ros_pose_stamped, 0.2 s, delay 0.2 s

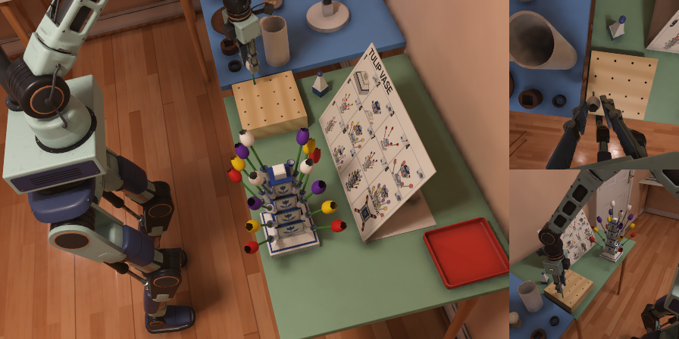R 507 244 96, 1 1 -100, 39 -92 -1, 31. Base. Camera 437 -905 1212, 1 57 -82, 97 -20 -13
pose: {position: {x: 0.5071, y: 0.2441, z: 0.0955}, orientation: {x: -0.980, y: -0.197, z: -0.008, w: 0.005}}
gripper: {position: 0.0305}
base: {forward: 0.0000, left: 0.0000, turn_left: 0.000}

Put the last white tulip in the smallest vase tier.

pose: {position: {x: 0.5071, y: 0.2441, z: 0.1035}, orientation: {x: -0.980, y: -0.197, z: -0.009, w: 0.005}}
gripper: {position: 0.0224}
